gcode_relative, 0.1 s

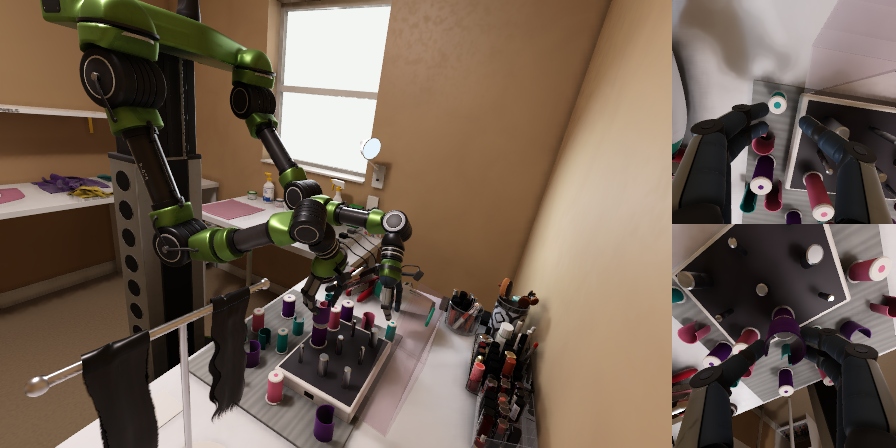R 570 -103 161, -1 -2 -100, -50 -86 2, 35, tips 0 -27 145, 12 26 146, -12 25 147. L 716 41 114, 18 -1 -98, -3 -100 0, 33, tips 0 25 145, 12 -25 146, -12 -24 146. Base. Camera 811 -703 593, -34 88 -32, 91 40 12

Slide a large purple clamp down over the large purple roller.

T1 G91 G1 X0.0 Y0.0 Z0.0 A0.0 B0.0 C0.0 S20.2
T2 G91 G1 X0.4 Y0.2 Z-0.6 A0.0 B0.1 C-0.2 S32.7
